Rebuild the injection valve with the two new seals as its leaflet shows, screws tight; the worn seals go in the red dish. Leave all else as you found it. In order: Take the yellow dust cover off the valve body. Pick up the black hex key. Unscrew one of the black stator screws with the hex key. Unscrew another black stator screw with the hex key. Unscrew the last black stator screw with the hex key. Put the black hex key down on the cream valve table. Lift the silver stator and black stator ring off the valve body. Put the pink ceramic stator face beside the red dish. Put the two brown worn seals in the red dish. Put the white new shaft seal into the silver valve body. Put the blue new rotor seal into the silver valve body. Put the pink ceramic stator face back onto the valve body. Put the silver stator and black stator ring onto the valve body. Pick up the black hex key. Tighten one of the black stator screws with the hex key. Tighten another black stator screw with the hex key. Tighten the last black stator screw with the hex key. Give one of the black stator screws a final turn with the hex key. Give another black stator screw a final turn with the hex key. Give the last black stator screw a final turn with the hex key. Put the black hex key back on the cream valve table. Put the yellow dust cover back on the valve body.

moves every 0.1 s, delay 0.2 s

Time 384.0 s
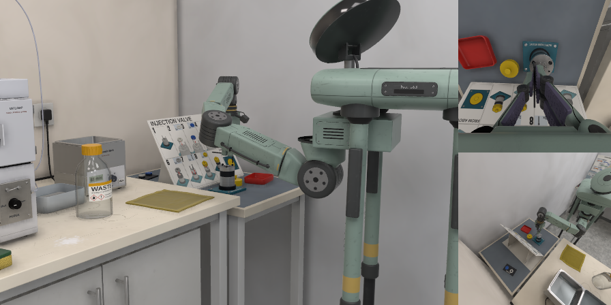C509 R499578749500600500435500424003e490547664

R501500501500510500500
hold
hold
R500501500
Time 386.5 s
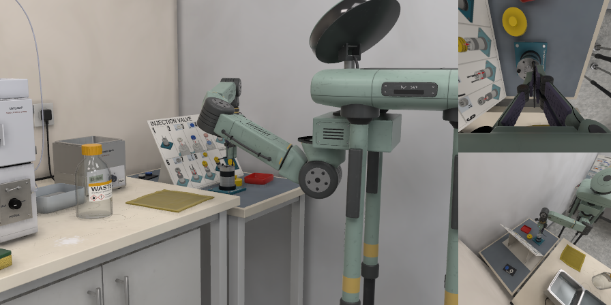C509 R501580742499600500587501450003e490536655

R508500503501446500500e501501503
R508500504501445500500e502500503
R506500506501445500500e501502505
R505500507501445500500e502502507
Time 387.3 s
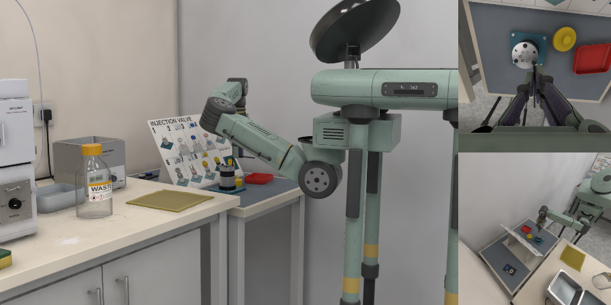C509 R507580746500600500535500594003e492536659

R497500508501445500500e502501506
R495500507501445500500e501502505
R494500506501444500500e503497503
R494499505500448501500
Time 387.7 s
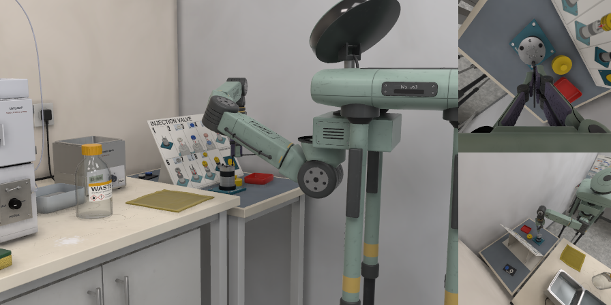C509 R507580749500600500465500594003e493536661

R496497502500470501500
R499494500500495500500
R503496498501524500500
R506499496500546500500
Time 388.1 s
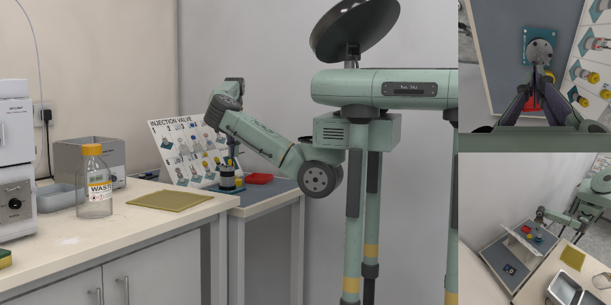C509 R505579751500600500414500551003e495534662

R506500494499556500500
R505500493500558500500
R503500492500557500500
R501500491500558500500
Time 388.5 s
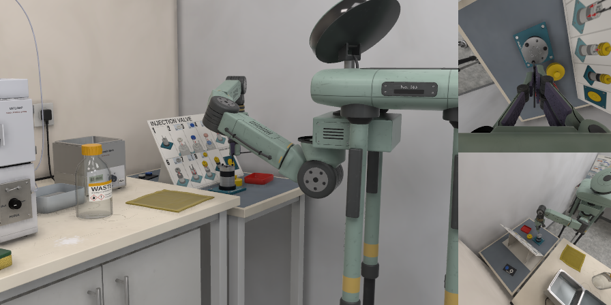C509 R507578749500600500455500589003e493536662

R499500491500558500500
R498500491500559500500
R496500493499559500500
R494501494499559500500
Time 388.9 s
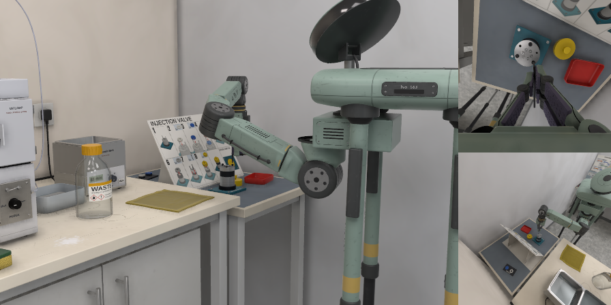C509 R507578746500600500537500593003e490540660

R493500495500558500500
R492500496500558500500e496506495
R492500498500559500500e499498496
R492500500500557500500e500499498
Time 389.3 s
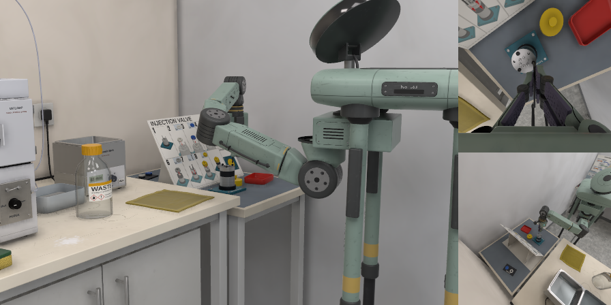C509 R505578743500600500595500532003e488545659

R492500502500559500500e500503501
R492500504500559500500e501499500
R493500506500558500500e502498503
R495500507500558500500
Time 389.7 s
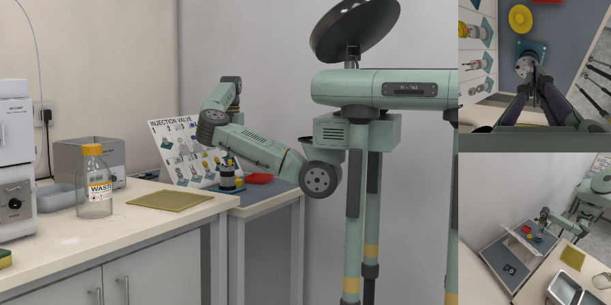C509 R501578743500600500585500448003e487545658

R496501508500558500500e503502507
R497500508500558500500e505495505
R500499508501559500500
R502499509501559500500
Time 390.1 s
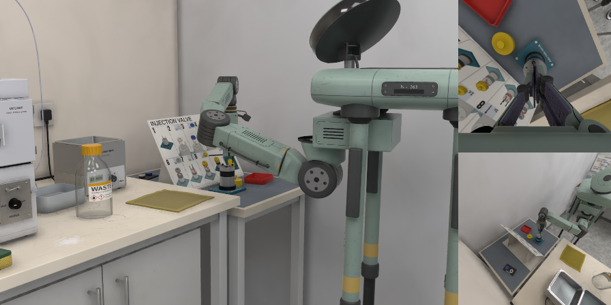C509 R499578745500600499516499401003e488546661

R503500509500559500500
R505501507500556501500e504498506
R504500504500540501500e504492501
R502499502500523500500
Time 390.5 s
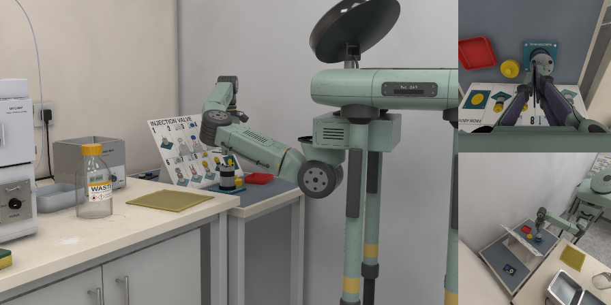C509 R500578750500600500427500432003e490546665

R501500501500510500500
hold
hold
hold
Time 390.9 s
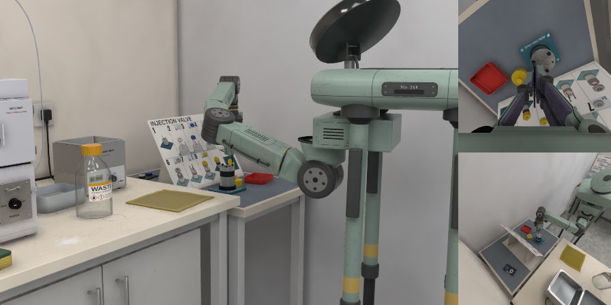C509 R500578750500600500410500457003e491545665

R500501500
R500502500
R500504500
R500504500
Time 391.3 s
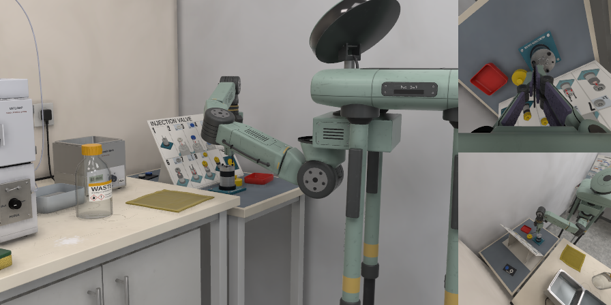C509 R501578750499600500410499457003e491545665

R500503500
hold
hold
hold
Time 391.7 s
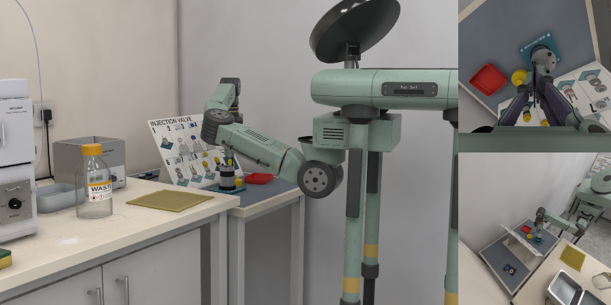C509 R501580750499600500410499457003e491545665

R497500497500478499500
R495499495500455499500
R495499493500445500500
R497499492500445500500
R499499491500444500500
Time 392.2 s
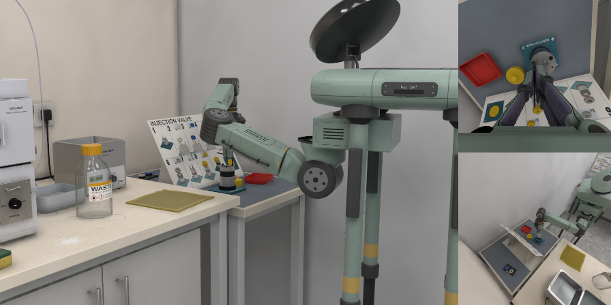C509 R499580749500600500428500431003e490545663

R500499491499444500500
R502499492499445500500
R504499492500445499500
R506499493500445499500
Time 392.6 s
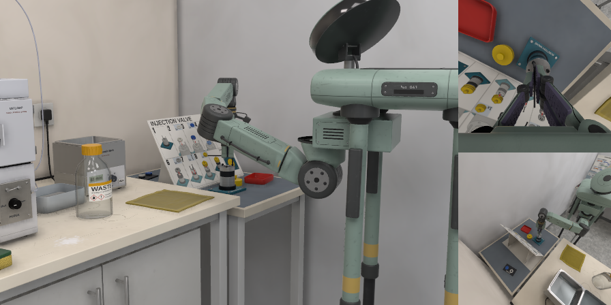C509 R499580746500600500501500400003e489541659

R507499494500444499500e502490495
R508499496500446500500e501495498
R508499498500445500500e501498499
R509499500500446499500e500502501
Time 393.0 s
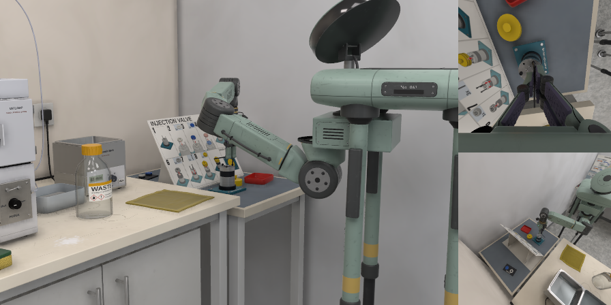C509 R501580743500600500581500442003e490536654

R509499501500446499500e500502502
R508499503501444499500e499503504
R508500504501445500500e502498503
R506500506501446500500e502500504
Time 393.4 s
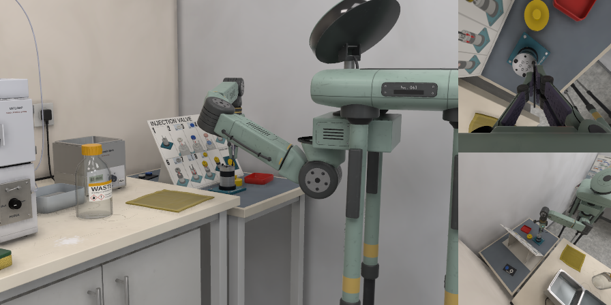C509 R504580742500600499600500509003e490536655

R505500507500444500500e503501507
R503500508500445499500e503500507
R502500508501445500500e502503507
R501500509501444500500e503501506
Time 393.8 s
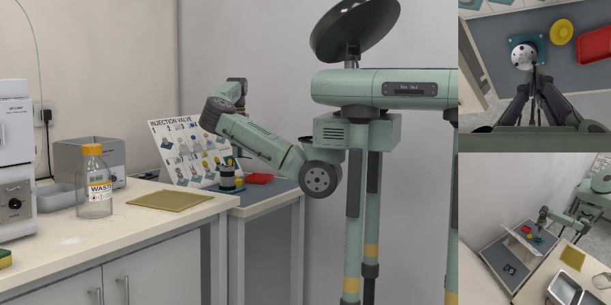C509 R507579744500600499561501579003e491536658

R499500509501445500500e505497506
R497500508501444500500e502501507
R496500507500445500500e502501505
R494500506500445500500
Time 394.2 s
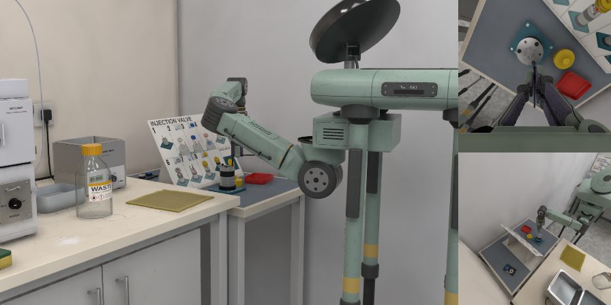C509 R507579748500600500484500599003e493536660

R494499505500449500500
R496496502500469500500
R499493500500495500500
R502495497500524500500
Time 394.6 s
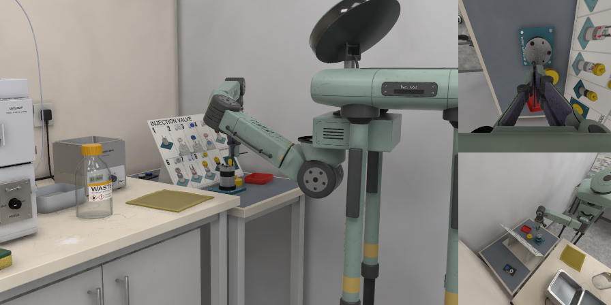C509 R505579751500600500418500557003e495534662

R504498493500546500500
R503500490500556500500
R502500489500557500500
R501500489500557500500
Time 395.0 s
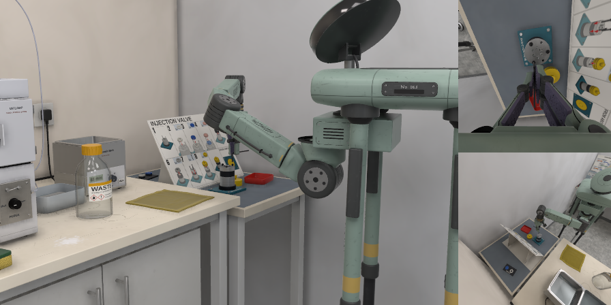C509 R506577749500600500445500583003e493535661

R499500489500557500500
R498500488500558500500
R495500488500558500500
R494500489500558500500
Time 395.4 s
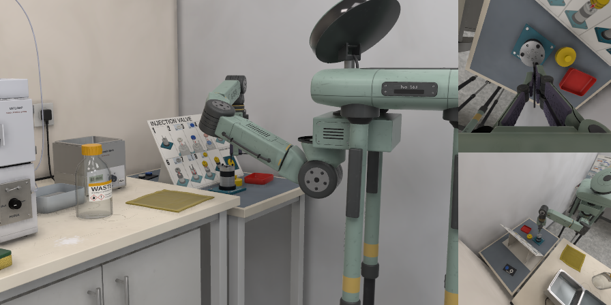C509 R506577745500600500516500599003e490539658

R492501490499557500500
R491500492499559500500
R490500494500559500500e496504493
R489500495500559500500e498498492
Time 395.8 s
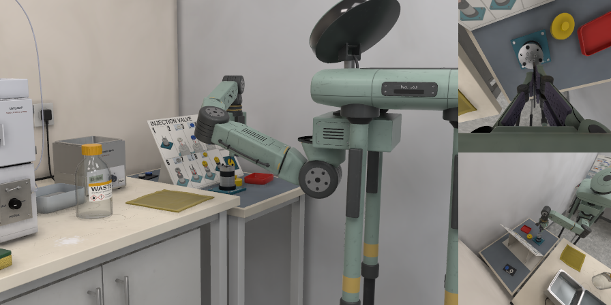C509 R503577740500600500585500552003e487543655

R489500496500558500500
R489500499500558500500e499499497
R490501501500559500500e500498498
R492500502500558500500
